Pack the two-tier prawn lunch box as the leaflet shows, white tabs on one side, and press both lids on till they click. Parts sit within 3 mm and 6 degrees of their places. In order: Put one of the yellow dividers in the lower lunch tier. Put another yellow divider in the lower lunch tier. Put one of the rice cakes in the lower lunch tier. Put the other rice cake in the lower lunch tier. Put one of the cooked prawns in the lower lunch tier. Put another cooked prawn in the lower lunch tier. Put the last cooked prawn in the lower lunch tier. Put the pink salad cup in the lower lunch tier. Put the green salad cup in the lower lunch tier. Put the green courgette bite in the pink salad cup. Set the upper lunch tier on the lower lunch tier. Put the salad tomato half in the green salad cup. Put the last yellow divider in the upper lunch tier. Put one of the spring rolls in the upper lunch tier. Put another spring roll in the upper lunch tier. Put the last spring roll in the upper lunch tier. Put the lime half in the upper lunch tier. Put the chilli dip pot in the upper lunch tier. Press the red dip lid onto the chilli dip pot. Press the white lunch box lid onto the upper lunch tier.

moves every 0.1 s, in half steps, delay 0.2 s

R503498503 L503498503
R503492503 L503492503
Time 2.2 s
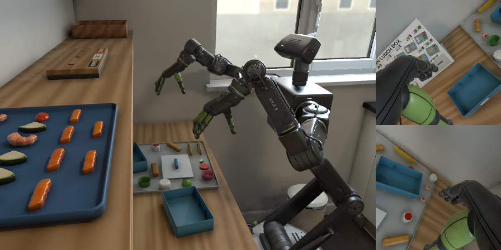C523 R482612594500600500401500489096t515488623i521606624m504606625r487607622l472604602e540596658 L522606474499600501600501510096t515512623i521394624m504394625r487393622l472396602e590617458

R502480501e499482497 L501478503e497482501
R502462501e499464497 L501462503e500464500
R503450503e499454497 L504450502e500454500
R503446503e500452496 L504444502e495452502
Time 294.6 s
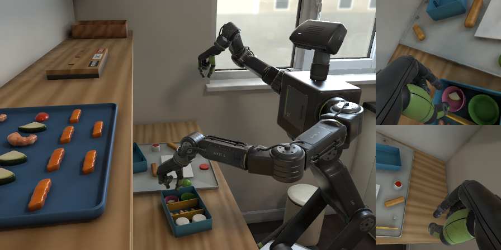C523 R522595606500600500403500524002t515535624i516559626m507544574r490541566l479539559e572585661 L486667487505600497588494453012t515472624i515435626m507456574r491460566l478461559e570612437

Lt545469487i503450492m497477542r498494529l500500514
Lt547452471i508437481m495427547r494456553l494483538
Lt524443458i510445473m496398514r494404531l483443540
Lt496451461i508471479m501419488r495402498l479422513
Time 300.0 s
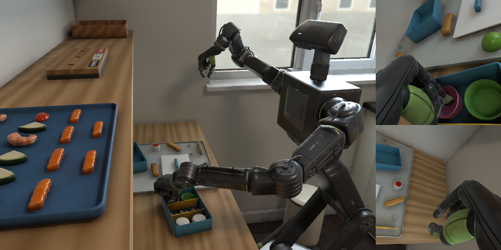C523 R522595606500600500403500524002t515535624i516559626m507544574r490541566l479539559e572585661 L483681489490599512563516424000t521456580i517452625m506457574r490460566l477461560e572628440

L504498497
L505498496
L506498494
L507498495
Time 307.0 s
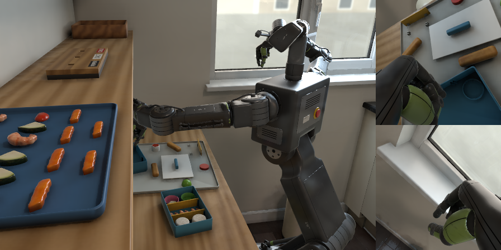C523 R599595663500600500468500595002t515535624i516559626m507544574r490541566l479539559e673585651 L442659563478597489413476458000t521456580i517452625m506457574r490460566l477461560e479609506

hold
hold
hold
hold
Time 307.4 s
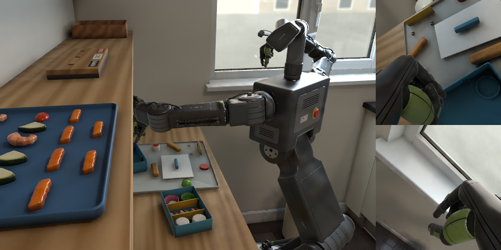C523 R602595663500600500470500595002t515535624i516559626m507544574r490541566l479539559e675585650 L442659567478597490412476460000t521456580i517452625m506457574r490460566l477461560e478609509

hold
Li500499500
Lt499500510i499488503m500500506r500501502
Lt497512533i499472505m499496524r500503516l501502508
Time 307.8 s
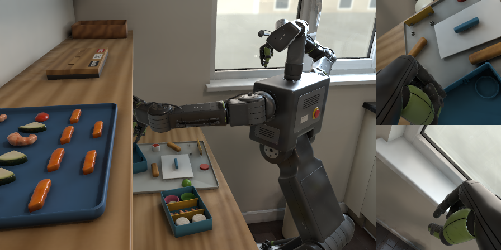C523 R601595663500600500470500595002t515535624i516559626m507544574r490541566l479539559e675584650 L442659567478597490412476460000t521456580i517452624m506457574r490460566l477461560e478609509

Lt495538542i501454501m498472544r498483544l500496531
Lt495550531i502458497m499448542r497450552l496468547
Lt497542511i503475497m501449525r498435535l496435532
Lt499523499m499469507r500457512
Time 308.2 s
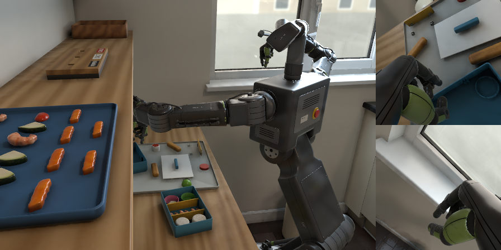C523 R601595663500600500470500595002t515535624i516559626m507544574r490541566l479539559e675584650 L442659567478597490412476460033t517478620i517417629m505443611r489455600l476463582e478609509

Lt500510498i503490498m499484500r501482499
Lm499491499r500490498l499491496
Ll499495497
hold
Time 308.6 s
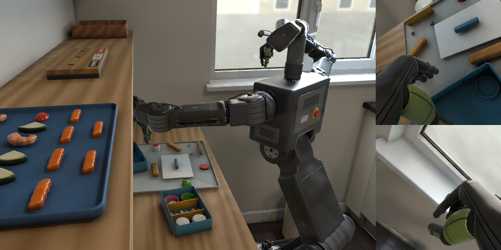C523 R601595663500600500470500595002t515535624i516559626m507544574r490541566l479539559e675584650 L442659567478597490412476460096t515511623i520398625m504398626r488400623l472400605e478609509

Lm500499500r500499500l500497499
Lt500498500i500501500m500502500r500501500l500499500
L503498505500502500500t500484501i500512500m500513500r500512500l501508505
L504498519500504500500i500511500r500512500
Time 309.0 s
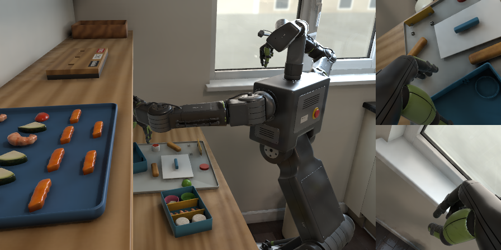C523 R601595663500600500470500595002t515535624i516559626m507544574r490541566l479539559e675584650 L442659567478597490412476460096t515512623i521396625m504394625r488393622l472395602e478609509

L504498528500504500500t500486500i500510499m500512500r500512500l500508504
L506498531500506500500t499487500i500510500m500512500r500512500l500507503
L506498522t499485500i500513500m500512500r500512500l500508503
Lt500485500i500512500m500512500r500512500l500510502
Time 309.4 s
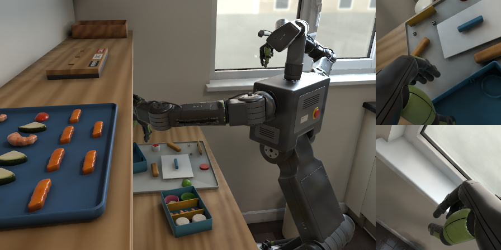C523 R601595663500600500470500595002t515535624i516559626m507544574r490541566l479539559e675584650 L443659572478597491410476463067t515493624i521411625m504411625r488409622l472406607e478609515

Lt500489500i500511500m500512500r500512500l500513501
Lt500491500i500512500m500512500r500512500l500511500
Lt500503500i500501500m500501500r500507500l500509500
Lt501497499i500503499m500501499r500507500l500509500
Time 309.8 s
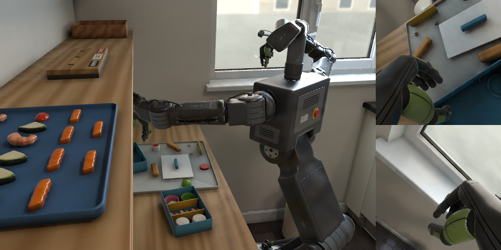C523 R601595663500600500470500595002t515535624i516559626m507544574r490541566l479539559e675584650 L443659573478597491410476464035t515477624i521427626m504427625r488425622l472421610e478609516

Lt500498500i500504500m500505500l500504500
Lt500497500i500504500m500504500l500504500
Lt500498500i500503500m500504500
Lt500498500m500500499
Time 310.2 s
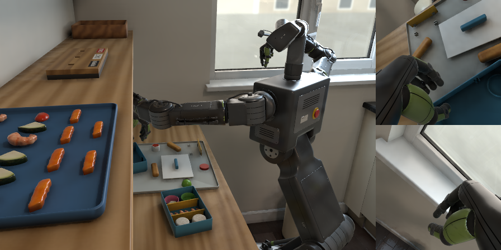C523 R601595663500600500470500595002t515535624i516559626m507544574r490541566l479539559e675584650 L443659574478597491410476464030t515475624i521431625m504430625r488431622l472428610e478609516

Lt500493499i500503500m500501500
Lt500499500i500501500
Lt500496499i500503499m500502500
Lt500503500i500499500m500501500
Lt500502501
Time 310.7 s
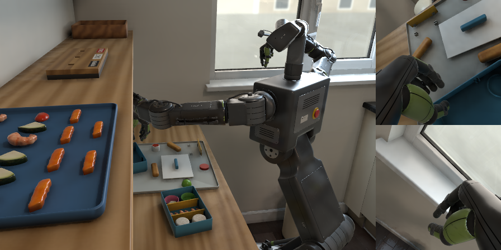C523 R601595663500600500470500595002t515535624i516559626m507544574r490541566l479539559e675584650 L443659573478597491410476464023t515472623i521434625m504433625r488432622l472430610e478609516

Lt500503501
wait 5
L503498501
hold
hold
L502500496
L509516488500498500500
